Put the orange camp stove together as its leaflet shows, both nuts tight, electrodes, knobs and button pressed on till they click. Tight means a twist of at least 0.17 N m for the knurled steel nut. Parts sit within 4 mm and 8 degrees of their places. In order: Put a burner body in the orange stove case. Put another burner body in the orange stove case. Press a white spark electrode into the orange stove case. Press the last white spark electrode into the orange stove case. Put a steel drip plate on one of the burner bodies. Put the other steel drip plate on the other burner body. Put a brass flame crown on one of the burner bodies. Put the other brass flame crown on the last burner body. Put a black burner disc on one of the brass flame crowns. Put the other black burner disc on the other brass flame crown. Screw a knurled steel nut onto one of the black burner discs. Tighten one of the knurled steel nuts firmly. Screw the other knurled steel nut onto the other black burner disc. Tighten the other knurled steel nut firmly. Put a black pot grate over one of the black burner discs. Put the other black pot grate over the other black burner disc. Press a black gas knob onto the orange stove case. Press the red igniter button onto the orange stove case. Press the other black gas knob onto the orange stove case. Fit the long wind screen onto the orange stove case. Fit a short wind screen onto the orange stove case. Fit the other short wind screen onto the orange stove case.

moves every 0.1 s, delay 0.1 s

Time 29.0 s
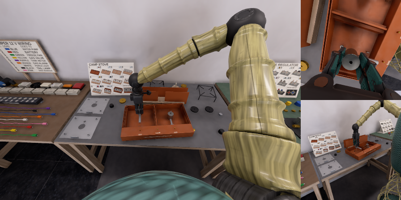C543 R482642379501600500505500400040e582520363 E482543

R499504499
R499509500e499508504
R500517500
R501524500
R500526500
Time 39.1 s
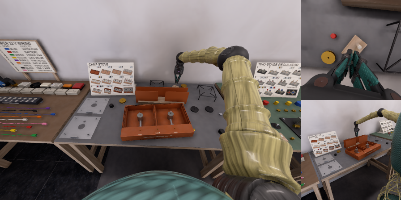C543 R566648480500600500403500523005e593549370 E482543

R487455460499477500500e531463475
R485461454498474500500e531468473
R483469450499471500500e531473473
R482475446499469500500e532480473
R482481444498467500500e531487475
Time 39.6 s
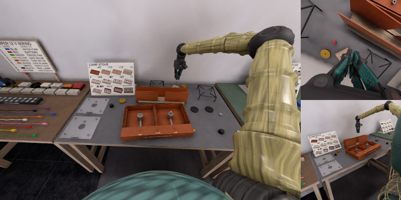C543 R559626458500600501402500479005e611530356 E482543

R481488442498466499500e528492477
R481496442499466499500e526496479
R481502442499466500500e524500482
R481509442498466500500e521503485
R481517444498468500500e517508490
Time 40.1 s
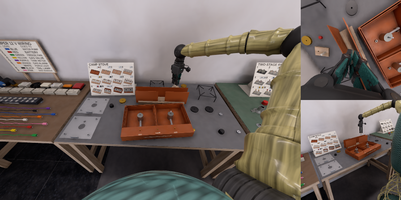C543 R549621427500600502434501425005e627525343 E482543

R482526447499470500500e514512494
R484533451499471500500e510513498
R487539460499476500500e504514504
R489543468499482500500e499514508
R493540479499488500500e497513509
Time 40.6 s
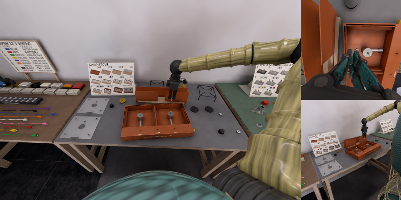C543 R540636400501600501482501402005e633531340 E482543

R496532488500493501500
R498522494500497501500
R499516497500499500500
R499509499
R499505500
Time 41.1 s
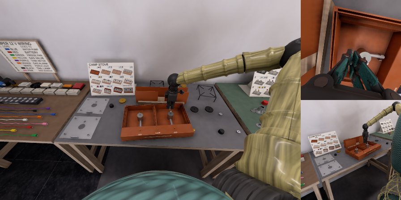C543 R538652394500600500495500400005e630535344 E482543

hold
hold
hold
R500500499
R500501499500499500500
R500502500
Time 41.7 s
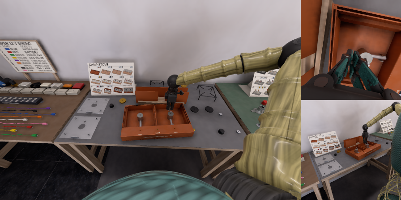C543 R538653394500600500495500400005e630536345 E482543

R499503500
R499505500
R500505500
R500505500
R500505499
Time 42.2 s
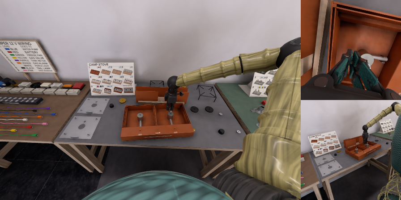C543 R538655394500600500496500400005e630536345 E482543

R499505499e500505502
R499505499
R500506500
R500506500
R500505500
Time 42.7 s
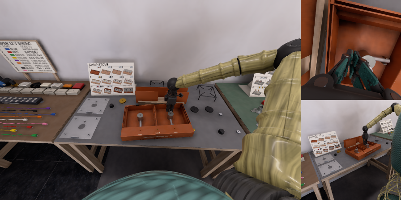C543 R538659394500600500496500400005e629538347 E482543

R500505500
R500505500
R500500500
hold
hold
